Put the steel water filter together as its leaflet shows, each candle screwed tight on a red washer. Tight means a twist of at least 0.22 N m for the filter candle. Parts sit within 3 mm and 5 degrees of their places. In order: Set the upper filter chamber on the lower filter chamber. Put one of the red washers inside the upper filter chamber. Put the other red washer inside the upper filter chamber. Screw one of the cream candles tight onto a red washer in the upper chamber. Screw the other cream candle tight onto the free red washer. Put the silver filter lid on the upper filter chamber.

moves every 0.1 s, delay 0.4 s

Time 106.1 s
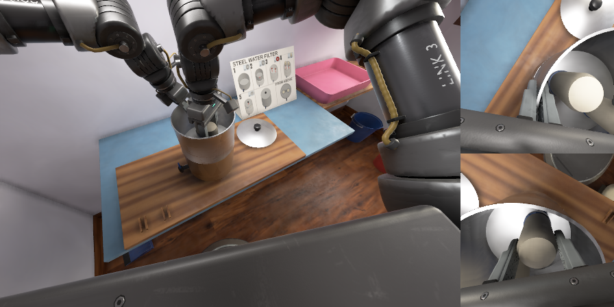C554 R488593336500600500457500409051e547507329 L466593364523594526575500434005e406514304

hold
R499500501501509500500
R499500501501516500500
R499500501501514500500
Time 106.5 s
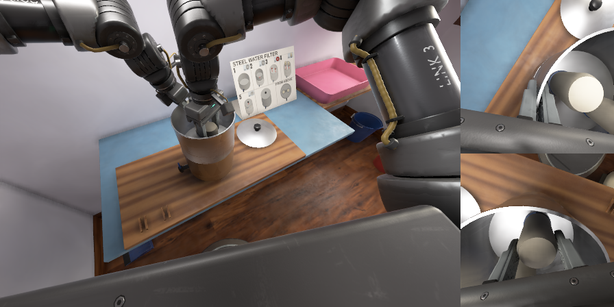C554 R488593336500600500447500415051e547507329 L466593364523594526575500434005e406514304

hold
R500500500
hold
hold
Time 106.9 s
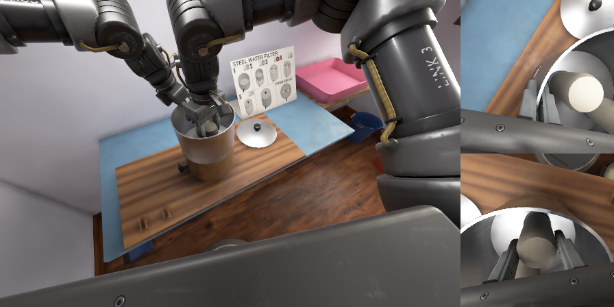C554 R488593336500600500436500423052e547508330 L466593364523594526575500434005e406514304

R500500500500501500510
hold
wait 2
L500502501500499501511
hold
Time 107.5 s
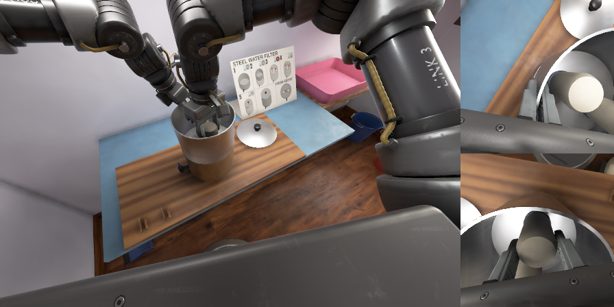C554 R488593336500600500435500424056e547508330 L466593364523594526575500434005e406514304

hold
L500500500
hold
hold
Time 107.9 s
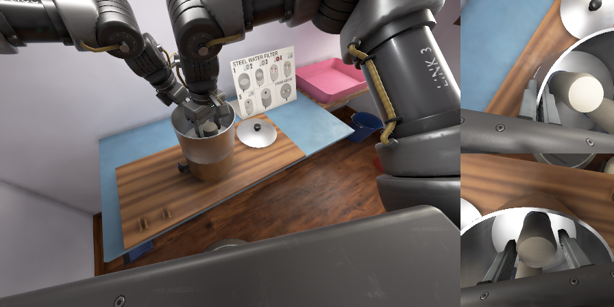C554 R488593336500600500435500424062e547508330 L466594364523594525575500434015e407514304

hold
R500490500e500486492 L500491500
R501479500e501475485 L500480500
R502462500500499500500e503468480 L500466498500499499500
